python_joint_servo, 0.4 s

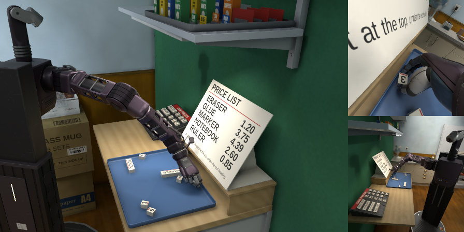R joints 84 115 -139 70 55 -39 140, -19 -732 21, 18 -24 -96, -81 -59 0, 23, tips 13 21 104, 20 55 105, 5 58 105, -8 33 54, -18 33 49. Torso joints 695. Base. Camera -1037 -836 758, 90 17 -40, 19 -98 1
arm.servo_j([1.473, 2.014, -2.435, 1.216, 0.960, -0.688, 2.450])
arm.gripper.move(0.023)
arm.move_thumb(0.013, 0.021, 0.104)
arm.move_index(0.020, 0.055, 0.105)
arm.move_middle(0.005, 0.058, 0.105)
arm.move_ring(-0.008, 0.033, 0.054)
arm.move_little(-0.018, 0.033, 0.049)
torso.move(0.695)
base.move(0.000, 0.000, 0.000)

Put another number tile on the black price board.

arm.servo_j([1.469, 2.016, -2.428, 1.228, 0.951, -0.697, 2.460])
arm.gripper.move(0.008)
arm.move_thumb(0.013, 0.029, 0.103)
arm.move_index(0.019, 0.051, 0.104)
arm.move_middle(0.005, 0.055, 0.104)
arm.move_ring(-0.008, 0.033, 0.051)
arm.move_little(-0.017, 0.033, 0.046)
